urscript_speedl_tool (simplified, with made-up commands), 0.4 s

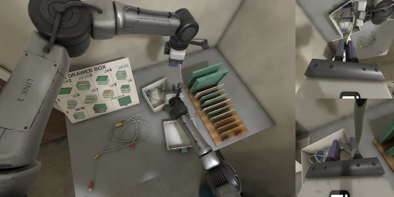R 134 701 382, -11 32 94, 99 0 12, 29. L 112 467 379, 0 100 0, -15 0 -99, 10. Base. Head 17 66. Camera 803, 0 91 41, 100 0 0

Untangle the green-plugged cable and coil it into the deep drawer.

right: speedl(in_tool([0.035, 0.003, -0.135, 0.01, -0.01, 0.00]), a=5)
right: rq_move(31)
left: speedl(in_tool([0.000, 0.000, 0.000, 0.00, 0.00, 0.00]), a=5)
left: rq_move(255)
set_base([0.000, 0.000, 0.000])
set_head([0.00, 0.00])
